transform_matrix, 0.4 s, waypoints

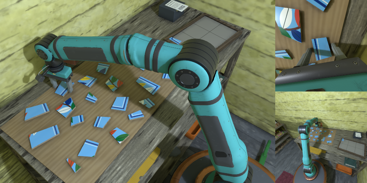R 807 286 26, 0 0 -100, 89 45 0, 67. Camera 51 563 856, 47 -46 -76, -70 -72 0
matrix: -0.449 0.894 -0.001 0.807 0.894 0.449 0.001 0.286 0.001 -0.001 -1.000 0.026; gripper: 0.067

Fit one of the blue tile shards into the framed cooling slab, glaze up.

matrix: -0.441 0.898 -0.002 0.808 0.898 0.441 0.000 0.286 0.001 -0.002 -1.000 0.026; gripper: 0.048
